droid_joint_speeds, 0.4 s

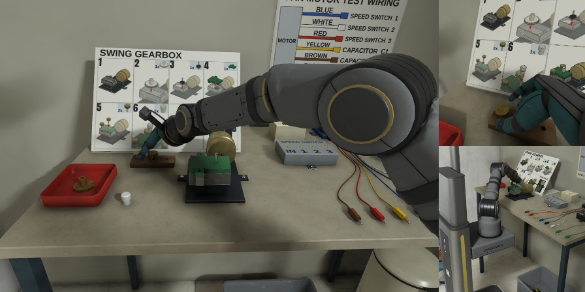R joints -46 43 -7 72 13 9 48, 550 463 892, 5 69 -72, 100 -4 3, 24, tips 13 13 105, 13 64 106, 5 36 62. Torso joints 428. Base. Camera -33 319 1179, 90 -8 -42, -7 -100 4

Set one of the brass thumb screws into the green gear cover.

[-0.04, 0.08, -0.04, -0.07, 0.01, 0.00, 0.03, 0.79, 0.000, 0.011, -0.002, 0.000, -0.005, -0.001, 0.000, 0.000, 0.000, 0.000, 0.000, 0.000, 0.000]
